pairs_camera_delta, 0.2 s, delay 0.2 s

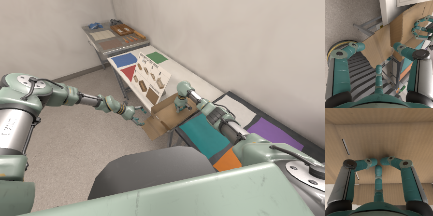R 133 15 861, -1 61 80, -99 8 -7, 11, tips 0 -13 141, 12 6 142, -12 6 142. L -144 69 738, 59 38 71, 49 -87 6, 74, tips 0 46 147, 39 -22 147, -39 -22 147. Base. Head -10 52. Camera 1501, 0 -61 -79

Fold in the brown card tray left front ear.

R: position x=+1 y=+12 z=+9 rotation rx=-0.7 ry=+0.0 rz=-0.1 grip=+17 thumb thumb_x=+0 thumb_y=-9 thumb_z=+5 index index_x=+7 index_y=+4 index_z=+4 middle middle_x=-5 middle_y=+4 middle_z=+4 | L: position x=+32 y=-50 z=+35 rotation rx=-10.2 ry=+0.9 rz=-2.4 grip=+1 thumb thumb_x=+0 thumb_y=+0 thumb_z=+0 index index_x=+1 index_y=+0 index_z=+0 middle middle_x=-1 middle_y=+0 middle_z=+0 | base forward=+0 left=+0 turn_left=+0.0
